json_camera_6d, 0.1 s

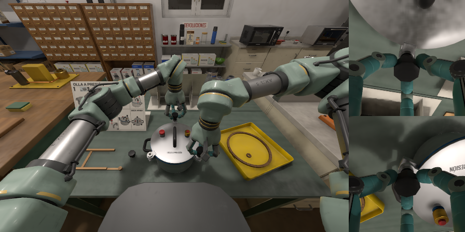R 102 133 448, 0 74 68, -72 -47 51, 30, tips 0 -23 146, 20 11 146, -20 12 146. L 3 -5 600, 0 74 68, -73 47 -50, 30, tips 0 22 146, 19 -12 146, -21 -12 146. Base. Head 0 42. Camera 570, 0 -74 -68
{"right": {"position": [0.102, 0.133, 0.448], "rotation": [-0.690, 0.491, -0.532, -0.724, -0.467, 0.507], "gripper": 0.030, "thumb": [0.000, -0.023, 0.146], "index": [0.020, 0.011, 0.146], "middle": [-0.020, 0.012, 0.146]}, "left": {"position": [0.003, -0.005, 0.600], "rotation": [0.685, 0.491, -0.538, -0.728, 0.465, -0.503], "gripper": 0.030, "thumb": [0.000, 0.022, 0.146], "index": [0.019, -0.012, 0.146], "middle": [-0.021, -0.012, 0.146]}, "base": [0.000, 0.000, 0.000], "head": [0.000, 0.738]}

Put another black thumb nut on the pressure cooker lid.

{"right": {"position": [0.102, 0.134, 0.449], "rotation": [-0.954, 0.203, -0.220, -0.300, -0.646, 0.702], "gripper": 0.015, "thumb": [0.000, -0.011, 0.142], "index": [0.006, 0.002, 0.139], "middle": [-0.006, 0.002, 0.139]}, "left": {"position": [0.003, -0.005, 0.601], "rotation": [0.251, 0.653, -0.715, -0.968, 0.171, -0.184], "gripper": 0.015, "thumb": [0.000, 0.010, 0.141], "index": [0.007, -0.003, 0.140], "middle": [-0.005, -0.002, 0.138]}, "base": [0.000, 0.000, 0.000], "head": [-0.001, 0.739]}
